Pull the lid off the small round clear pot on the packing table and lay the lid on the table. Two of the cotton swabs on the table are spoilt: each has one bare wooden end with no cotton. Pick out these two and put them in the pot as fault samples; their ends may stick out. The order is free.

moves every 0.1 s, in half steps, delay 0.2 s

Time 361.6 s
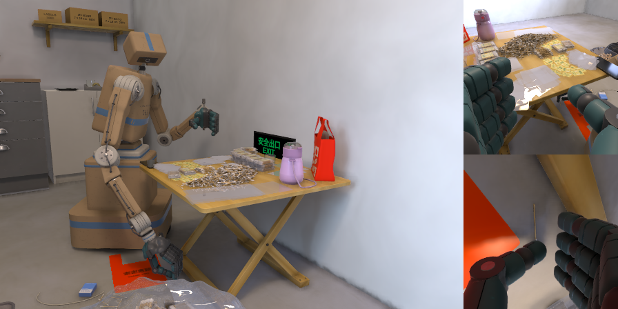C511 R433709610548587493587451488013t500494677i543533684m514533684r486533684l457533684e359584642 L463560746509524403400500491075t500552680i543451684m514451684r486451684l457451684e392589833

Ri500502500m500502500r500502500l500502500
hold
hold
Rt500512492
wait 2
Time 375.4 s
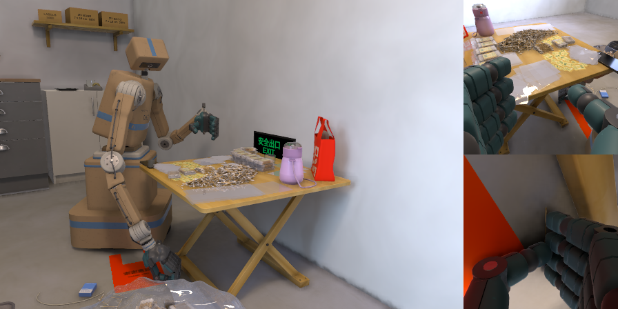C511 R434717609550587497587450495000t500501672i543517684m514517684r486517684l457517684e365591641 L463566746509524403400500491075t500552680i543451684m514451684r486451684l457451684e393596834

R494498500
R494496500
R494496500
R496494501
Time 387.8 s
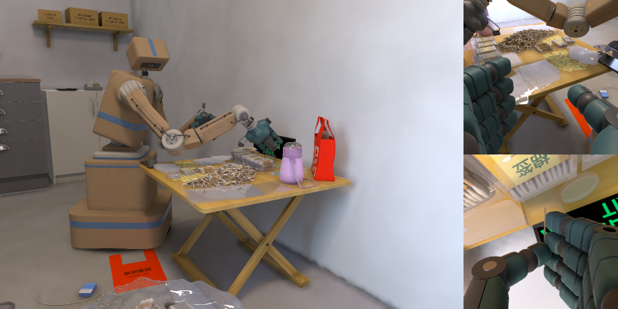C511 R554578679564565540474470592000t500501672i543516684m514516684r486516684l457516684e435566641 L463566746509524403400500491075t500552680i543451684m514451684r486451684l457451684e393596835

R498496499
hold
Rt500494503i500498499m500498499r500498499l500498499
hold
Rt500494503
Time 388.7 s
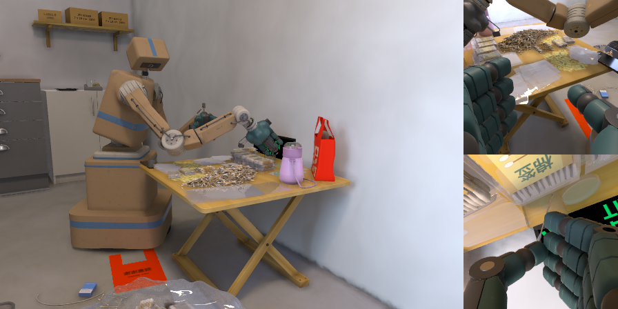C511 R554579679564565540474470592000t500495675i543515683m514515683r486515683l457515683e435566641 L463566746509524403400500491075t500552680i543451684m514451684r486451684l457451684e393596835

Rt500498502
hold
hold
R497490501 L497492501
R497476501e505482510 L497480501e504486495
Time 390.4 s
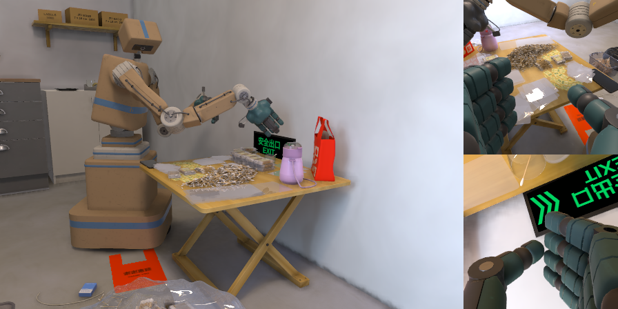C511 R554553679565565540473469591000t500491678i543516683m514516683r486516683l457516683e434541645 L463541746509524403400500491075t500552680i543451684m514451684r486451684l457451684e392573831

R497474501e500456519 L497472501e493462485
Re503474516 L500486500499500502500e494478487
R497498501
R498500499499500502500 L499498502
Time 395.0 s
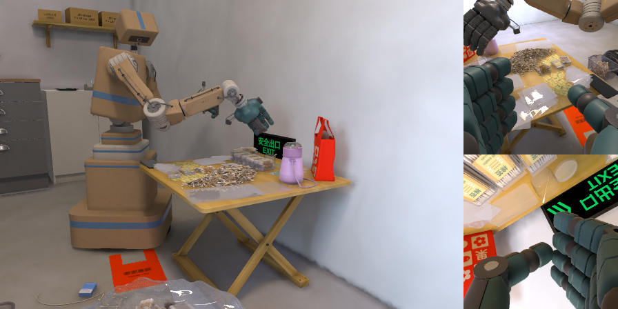C511 R537553659561569540488458590000t500503672i543527684m514527684r486527684l457527684e418532632 L463535746509524403400499491075t500552680i543451684m514451684r486451684l457451684e390563828

R435516426510514514500
R432514427508514513500
R432514427508514513500
R432512427510514514500
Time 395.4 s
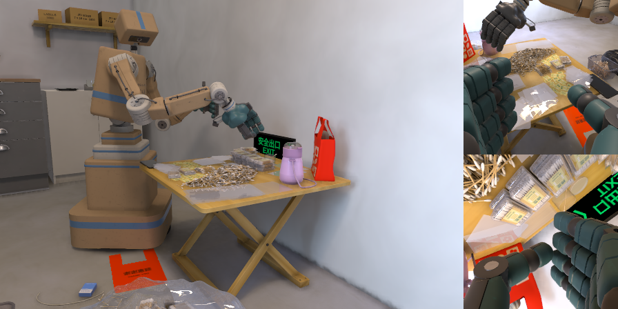C511 R523558642558572539502451587000t500503672i543527684m514527684r486527684l457527684e404527618 L463535746509524403400499491075t500552680i543451684m514451684r486451684l457451684e390563828

R432512427509514516500
R432512427507514515500
R432512429507516515500
R432514429507516515500
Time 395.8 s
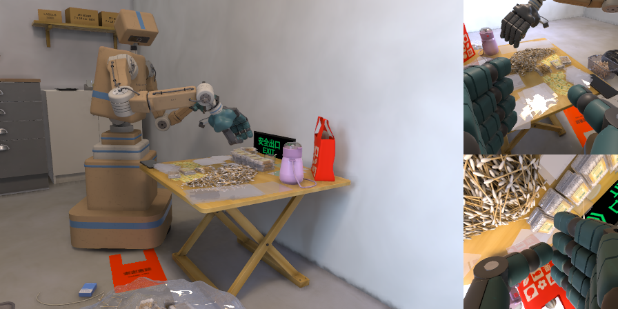C511 R507561626554575538518446582000t500503672i543527684m514527684r486527684l457527684e390518607 L463535746509524403400499491075t500552680i543451684m514451684r486451684l457451684e390563828

R431514431507516515500
R429514431507516515500
R429512431507516515500
R427512430507518515500
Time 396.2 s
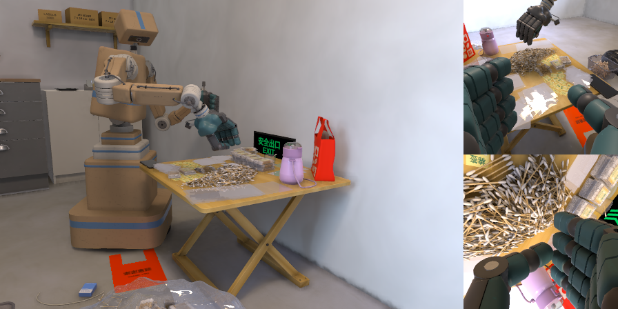C511 R492565610550579536534444575000t500503672i543527684m514527684r486527684l457527684e378507600 L463535746509524403400499491075t500552680i543451684m514451684r486451684l457451684e390563829

R426512432505518515500
R428514434505518515500
R428514434505518515500
R426516434504520514500
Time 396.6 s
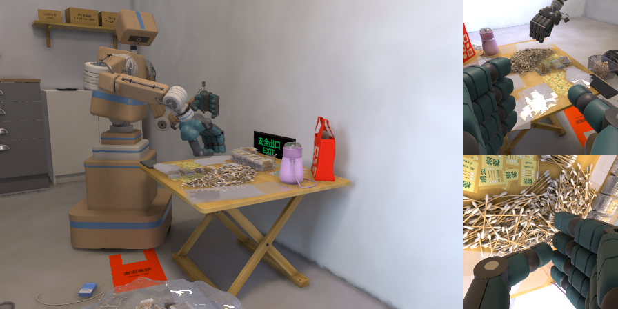C511 R477569594546582534550444566000t500503672i543527684m514527684r486527684l457527684e369495596 L463535746509524403400499491075t500552680i543451684m514451684r486451684l457451684e390563829

R427518436504520512500
R426526438503520510500
R428534441503522510500
R436542448501524509500
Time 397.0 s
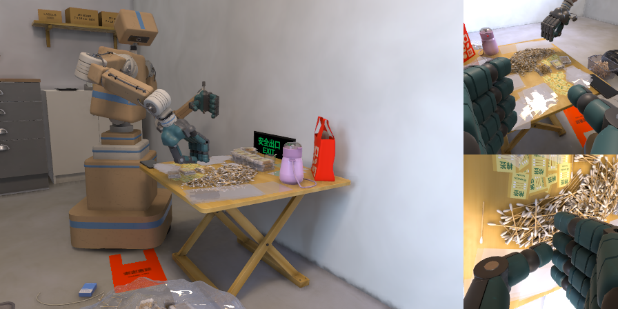C511 R461574579544585531565447555000t500503672i543527684m514527684r486527684l457527684e364487595 L463535746509524403400499491075t500552680i543451684m514451684r486451684l457451684e390563829

R446550456499522508500
R464542468499518504500
R483528481497512501500
R494512492
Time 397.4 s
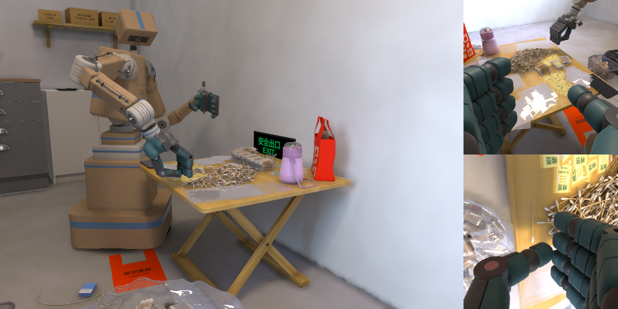C511 R448585568543587525576450542000t500503672i543527684m514527684r486527684l457527684e359490595 L463535746509524403400499491075t500552680i543451684m514451684r486451684l457451684e390563829

hold
hold
hold
R500502506499500502500
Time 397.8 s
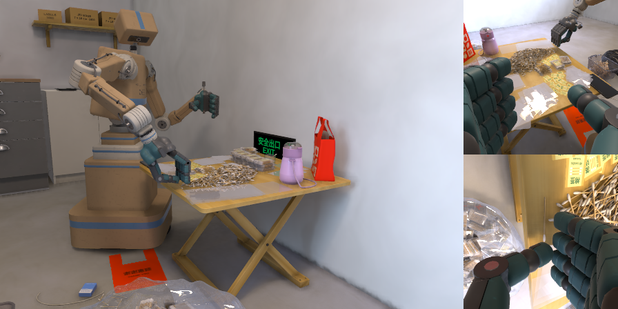C511 R447588566544587522577451540000t500503672i543527684m514527684r486527684l457527684e358494596 L464535746509524403400499491075t500552680i543451684m514451684r486451684l457451684e390563829

R502508511
R504512512499500502500
R504514512
R502512507
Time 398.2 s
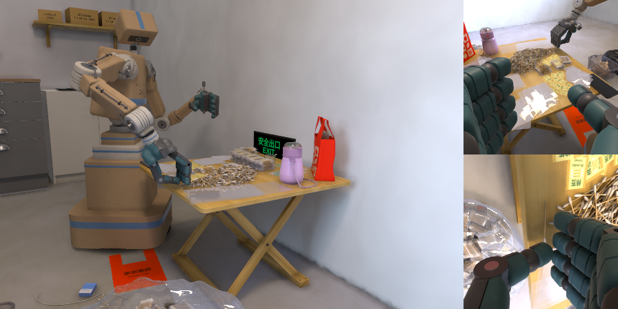C511 R448590567543588522578452540000t500503672i543527684m514527684r486527684l457527684e358496596 L463535746509524403400499491075t500552680i543451684m514451684r486451684l457451684e390563829

R499508504
hold
hold
R497496501
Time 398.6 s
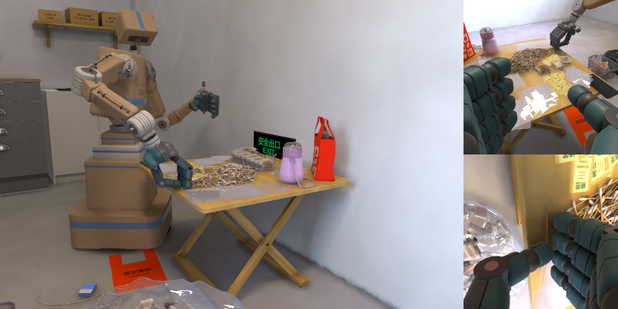C511 R449593568542588522578452540000t500503672i543527684m514527684r486527684l457527684e359500597 L463535746509524403400499491075t500552680i543451684m514451684r486451684l457451684e390563829

hold
hold
R497496501
R497498501
R497500501
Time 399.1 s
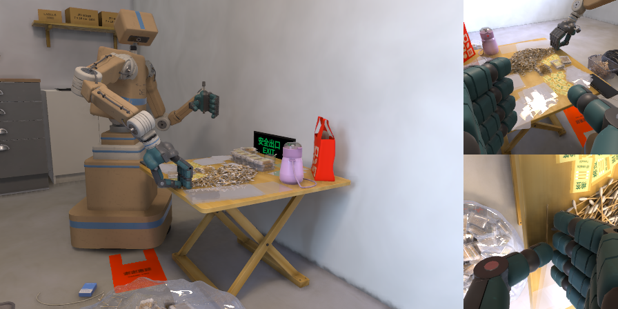C511 R449594568542588522578452540000t500503672i543527684m514527684r486527684l457527684e359500597 L463535746509524403400499491075t500552680i543451684m514451684r486451684l457451684e390563829

hold
R497498503
hold
R497498501
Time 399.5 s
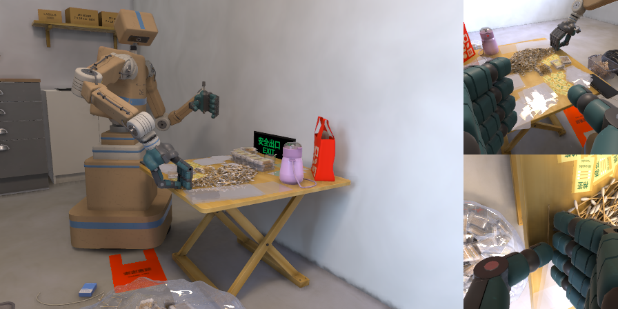C511 R449594568542588522578452540000t500503672i543527684m514527684r486527684l457527684e359501597 L463535746509524403400499491075t500552680i543451684m514451684r486451684l457451684e390563829

Rt500500499
R497494501
hold
Rt500499500
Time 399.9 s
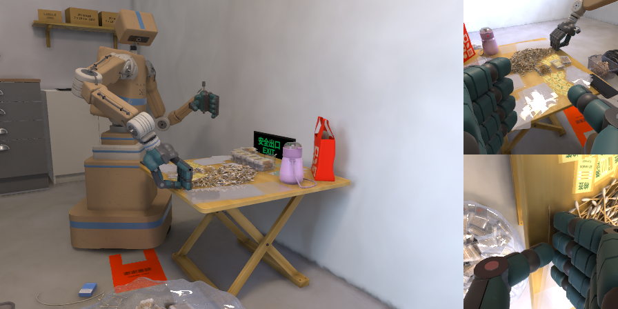C511 R448595568542588522578452540000t500504671i543527684m514527684r486527684l457527684e359501597 L463535746509524403400499491075t500552680i543451684m514451684r486451684l457451684e390563829

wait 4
R499496502
R499498502
hold
Rt500500501
Rt500501501
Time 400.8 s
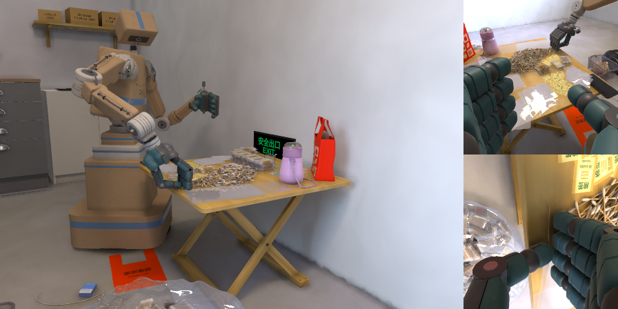C511 R449595568542588522578452540000t500503671i543527684m514527684r486527684l457527684e359502597 L463535746509524403400499491075t500552680i543451684m514451684r486451684l457451684e390563829

hold
Rt500501501
Rt500500501
Rt500499501
Rt500497501
R497496503t500496501
R496496505501498496500t500497501
R494498504t500497501
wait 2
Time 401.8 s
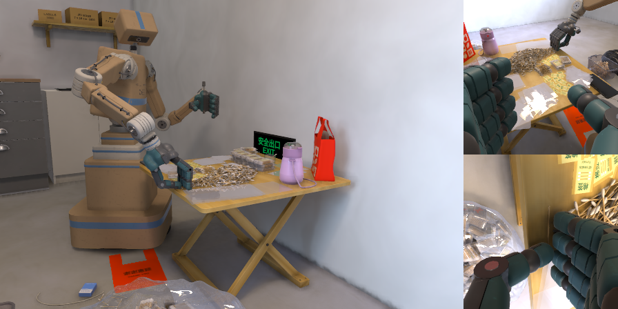C511 R449595568543587523577451540000t500503671i543527684m514527684r486527684l457527684e358502597 L463535746509524403400499491075t500552680i543451684m514451684r486451684l457451684e390563829

Rt500497501
Ri500498500m500498500r500498500l500498500
Rt500497502
R497496501i500498500m500498500r500498500l500498500
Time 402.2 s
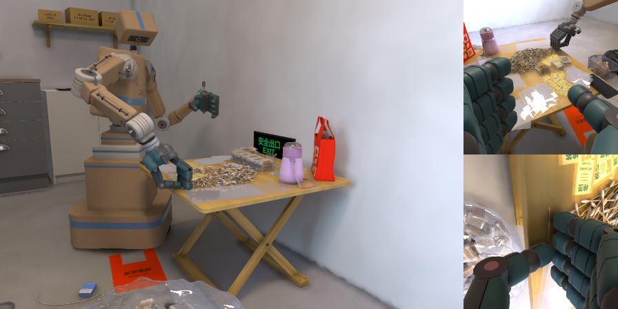C511 R448595568544587523577451540000t500504671i543527684m514527684r486527684l457527684e358502597 L463535746509524403400499491075t500552680i543451684m514451684r486451684l457451684e390563829

Ri500498500m500498500r500498500l500498500
Rt500498502i500497500m500497500r500497500l500497500
hold
Ri500497500m500497500r500497500l500497500
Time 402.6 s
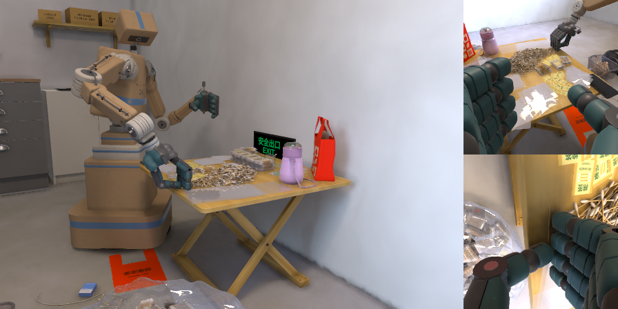C511 R448595568544587523577451540000t500503671i543525684m514525684r486525684l457525684e358502597 L463535746509524403400499491075t500552680i543451684m514451684r486451684l457451684e390563829

Rt500499502
Ri500499500m500499500r500499500l500499500
hold
Rt500498501
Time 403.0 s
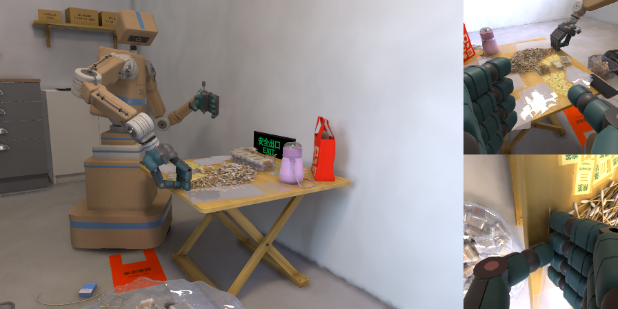C511 R448595568544587523577451540000t500503671i543522684m514522684r486522684l457522684e358502597 L463535746509524403400499491075t500552680i543451684m514451684r486451684l457451684e390563829

Rt500497501
hold
Rt500497500
Ri500499499m500499499r500499499l500499499
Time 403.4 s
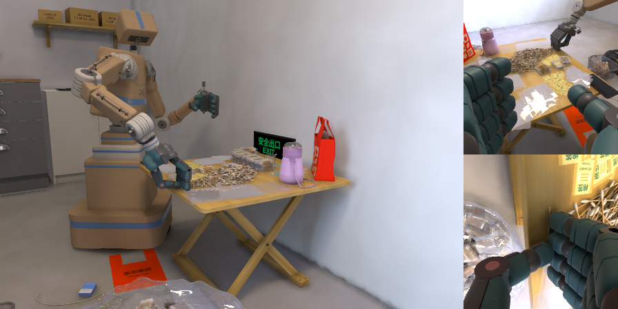C511 R448595568544587523577451540000t500504671i543522684m514522684r486522684l457522684e358502597 L463535746509524403400499491075t500552680i543451684m514451684r486451684l457451684e390563829

Rt500498500
Ri500500499m500500499r500500499l500500499
Rt500498502i500501501m500501501r500501501l500501501
Rt500499502i500500501m500500501r500500501l500500501
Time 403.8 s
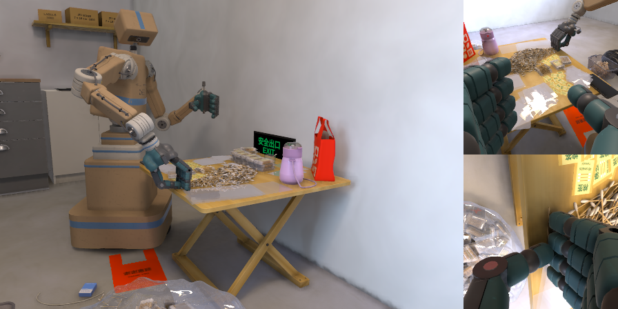C511 R448595568544587523577451540000t500503670i543521683m514521683r486521683l457521683e358502597 L463535746509524403400499491075t500552680i543451684m514451684r486451684l457451684e390563829

Rt500500502
Rt500500501
Rt500500501
Rt500499501
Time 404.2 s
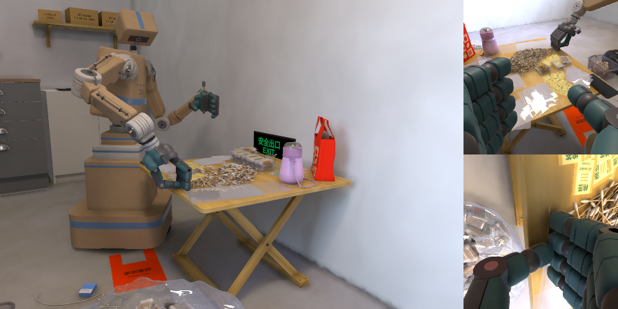C511 R448595568544587523577451540000t500504671i543522684m514522684r486522684l457522684e358502597 L463535746509524403400499491075t500552680i543451684m514451684r486451684l457451684e390563829

Ri500500499m500500499r500500499l500500499
Rt500498501
Rt500497502i500501500m500501500r500501500l500501500
Rt500496501i500501500m500501500r500501500l500501500
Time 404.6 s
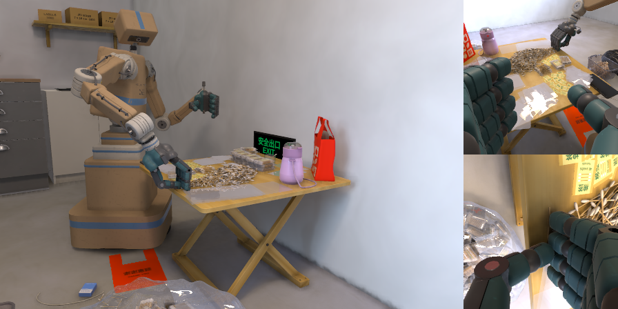C511 R448595568544587523577451540000t500504671i543522684m514522684r486522684l457522684e358502597 L463535746509524403400499491075t500552680i543451684m514451684r486451684l457451684e390563829

hold
hold
Ri500499500m500499500r500499500l500499500
Rt500497502
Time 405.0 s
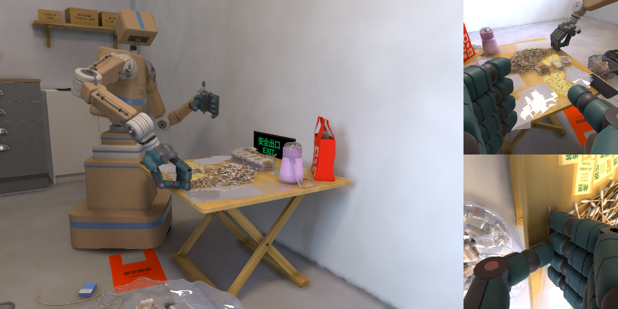C511 R448595568544587523577451540000t500503671i543522683m514522683r486522683l457522683e358502597 L463535746509524403400499491075t500552680i543451684m514451684r486451684l457451684e390563829

hold
Rt500498502
Rt500499501
Rt500500501
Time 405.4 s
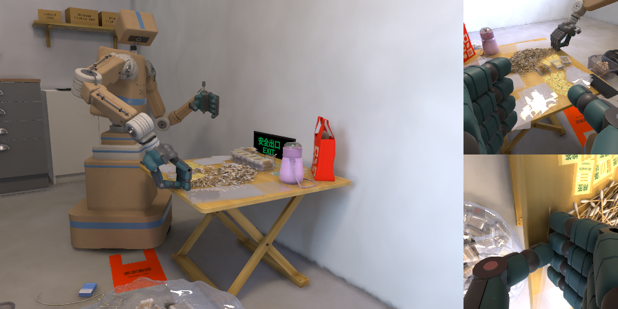C511 R448595568544587523577451540000t500503671i543522683m514522683r486522683l457522683e358502597 L463535746509524403400499491075t500552680i543451684m514451684r486451684l457451684e390563829

hold
Rt500500501
hold
hold
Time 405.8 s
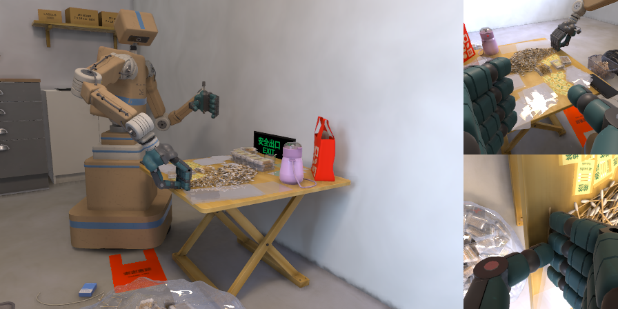C511 R448595568544587523577451540000t500504671i543522683m514522683r486522683l457522683e358502597 L463535746509524403400499491075t500552680i543451684m514451684r486451684l457451684e390563829

Rt500498501i500499500m500499500r500499500l500499500
Rt500498502i500498501m500498501r500498501l500498501
Rt500497502
Rt500496502
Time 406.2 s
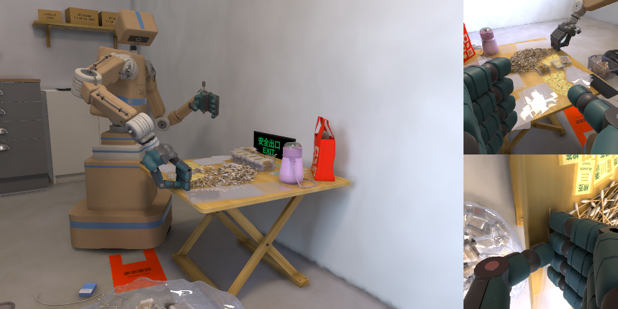C511 R448595568543587523577451540000t500504671i543522683m514522683r486522683l457522683e358502597 L463535746509524403400499491075t500552680i543451684m514451684r486451684l457451684e390563829

Ri500497500m500497500r500497500l500497500
Ri500497499m500497499r500497499l500497499
Rt500498500i500496499m500496499r500496499l500496499
Ri500496499m500496499r500496499l500496499
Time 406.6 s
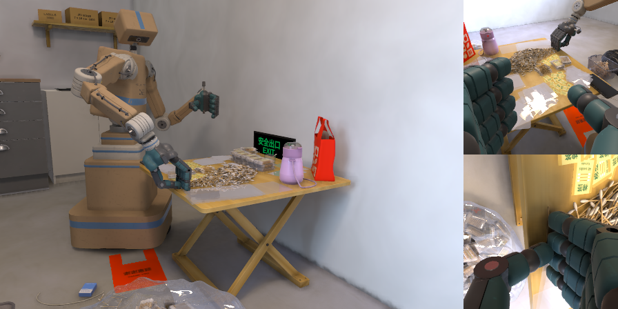C511 R448595568544587523577451540000t500503672i543520684m514520684r486520684l457520684e358502597 L463535746509524403400499491075t500552680i543451684m514451684r486451684l457451684e390563829

Ri500496499m500496499r500496499l500496499
Rt500499500
Ri500497499m500497499r500497499l500497499
hold
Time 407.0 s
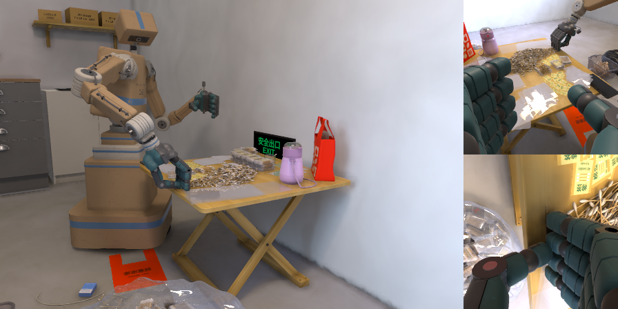C511 R449595569544587523577450541000t500501671i543518684m514518684r486518684l457518684e358502597 L463535746509524403400499491075t500552680i543451684m514451684r486451684l457451684e390563828

Ri500498499m500498499r500498499l500498499
hold
Ri500499499m500499499r500499499l500499499
R496500501
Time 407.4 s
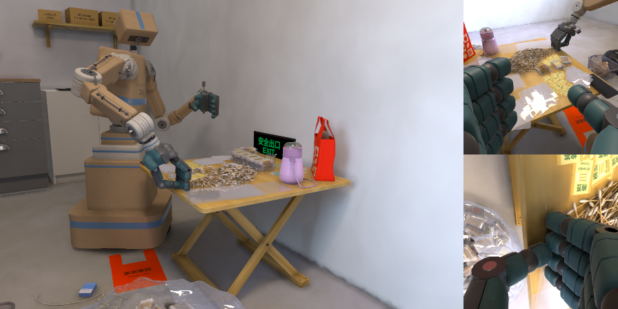C511 R449595569544587523577450541000t500501671i543517684m514517684r486517684l457517684e358502597 L463535746509524403400499491075t500552680i543451684m514451684r486451684l457451684e390563828

hold
Ri500498500l500498500
Rm500498500r500498500
hold
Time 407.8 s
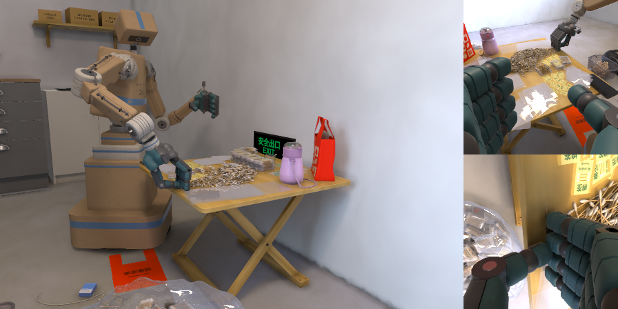C511 R449595568544587523577450541000t500502671i543518683m514518683r486518683l457518683e358502597 L463535746509524403400499491075t500552680i543451684m514451684r486451684l457451684e390563828

hold
R496498501
R496496501
R497494501
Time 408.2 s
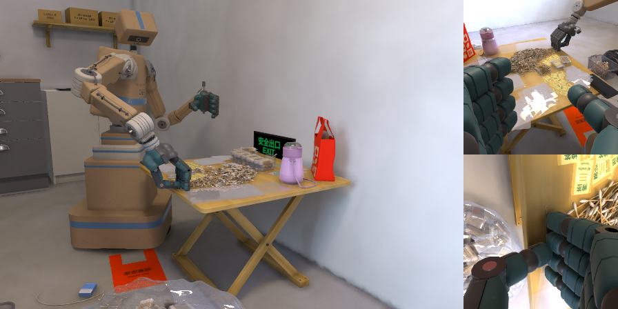C511 R449595568544587523577450541000t500501671i543518684m514518684r486518684l457518684e358502597 L463535746509524403400499491075t500552680i543451684m514451684r486451684l457451684e390563828

R497492501
R497492501
R497492503
R499492504
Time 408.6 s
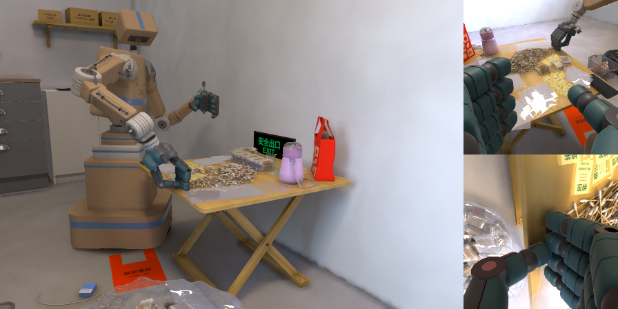C511 R448594568543587523577451540000t500500672i543517684m514517684r486517684l457517684e358501597 L463535746509524403400499491075t500552680i543451684m514451684r486451684l457451684e390563829

Ri500500499m500500499r500500499l500500499
Ri500501500m500501500r500501500l500501500
hold
hold
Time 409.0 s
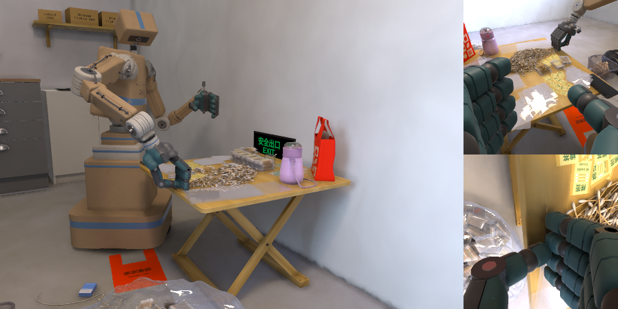C511 R448594568543587523577451540000t500500672i543517683m514517683r486517683l457517683e358500597 L463535746509524403400499491075t500552680i543451684m514451684r486451684l457451684e390563829

hold
hold
hold
hold
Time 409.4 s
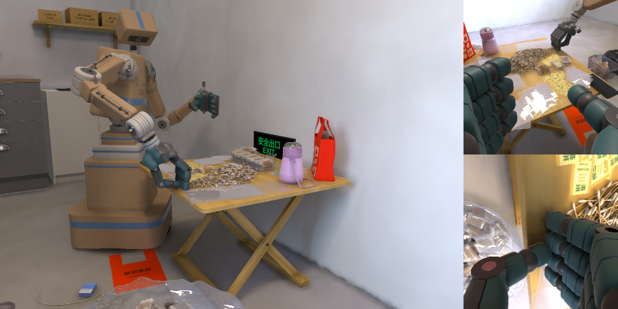C511 R448594569543587523577451540000t500501672i543517683m514517683r486517683l457517683e358500597 L463535746509524403400499491075t500552680i543451684m514451684r486451684l457451684e390563829

hold
hold
hold
hold
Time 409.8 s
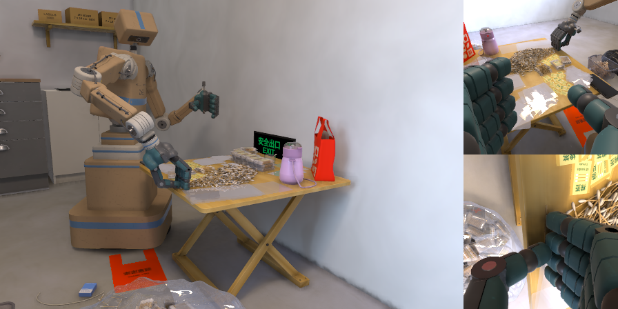C511 R448594569543587523577451540000t500501672i543517683m514517683r486517683l457517683e358500597 L463535746509524403400499491075t500552680i543451684m514451684r486451684l457451684e390563829

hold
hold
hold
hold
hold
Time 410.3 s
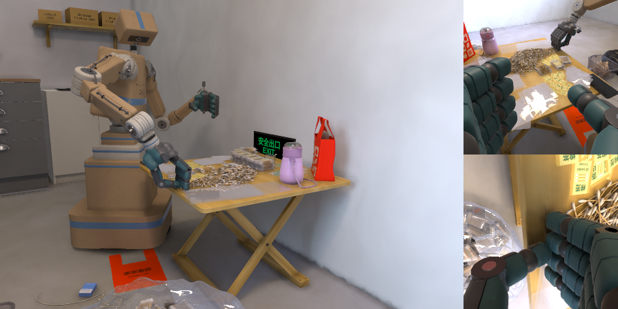C511 R448594569543587523577451540000t500501672i543517683m514517683r486517683l457517683e358500597 L463535746509524403400499491075t500552680i543451684m514451684r486451684l457451684e390563829

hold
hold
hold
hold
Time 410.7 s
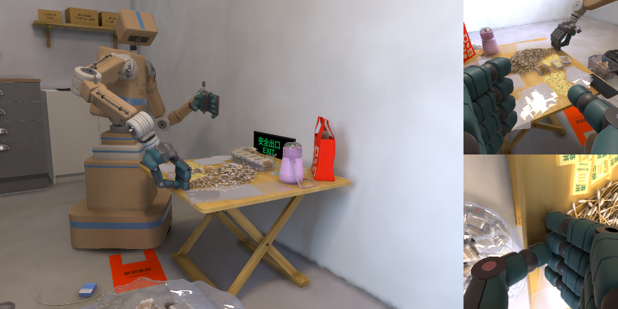C511 R448594569543587523577451540000t500501672i543517683m514517683r486517683l457517683e358500597 L463535746509524403400499491075t500552680i543451684m514451684r486451684l457451684e390563829

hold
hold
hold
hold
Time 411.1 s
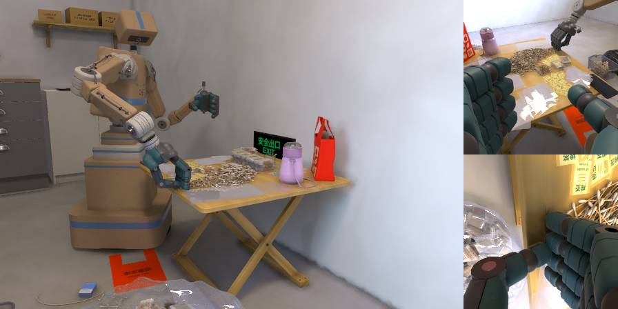C511 R448594569543587523577451540000t500501672i543517683m514517683r486517683l457517683e358500597 L463535746509524403400499491075t500552680i543451684m514451684r486451684l457451684e390563829

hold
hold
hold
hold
